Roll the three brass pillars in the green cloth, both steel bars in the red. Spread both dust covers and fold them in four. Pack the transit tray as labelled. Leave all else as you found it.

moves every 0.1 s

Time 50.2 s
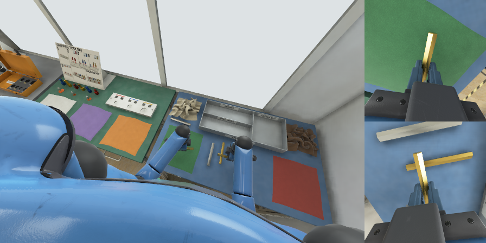C560 R573711310500600500531500595015e558653231 L502714326500600500489500401015e455653262

R488498497 L483500496500516500500
R490498498 L485503496500513500500
R492499498 L488506498501511500500
R496499498 L492509498500507501500
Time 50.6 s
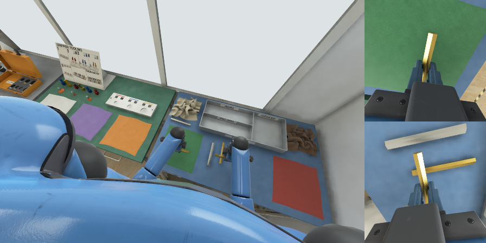C560 R569711309500600500531500595015e558653230 L496716324500600500470500405015e453653258

R498499499 L496510499500503501500
R499499500 L499508500
L499506499500501500500
L500502500
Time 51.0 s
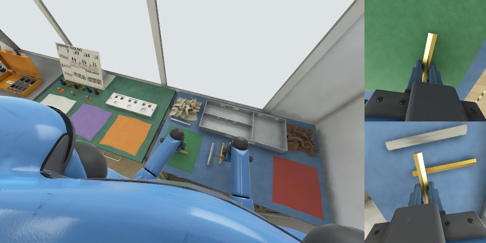C560 R569711309500600500531500595015e557653229 L495720324500600500468500405015e452653257

L500500500
hold
hold
L500501500
L500503500
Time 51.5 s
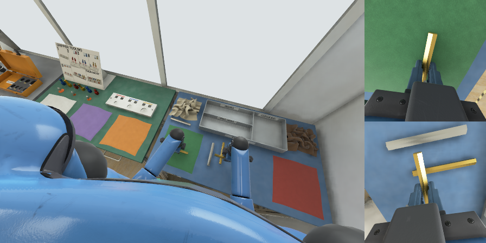C560 R569711309500600500531500595015e557653229 L495720324500600500468500405015e452653257

L500505500
L500506499
L500505499
L500503500500500500511
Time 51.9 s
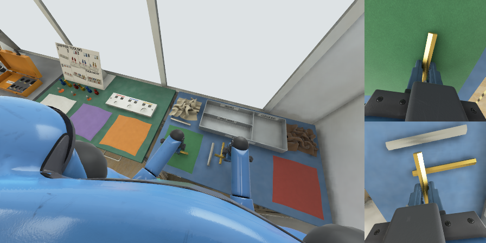C560 R569711309500600500531500595015e557653229 L495723324500600500468500405015e453653258

L500501500
hold
hold
hold
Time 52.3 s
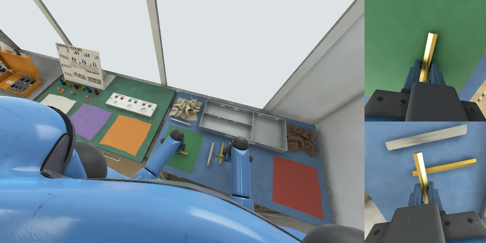C560 R569711309500600500531500595015e557653229 L495724324500600500468500405027e453653258

hold
hold
hold
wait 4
L500497500
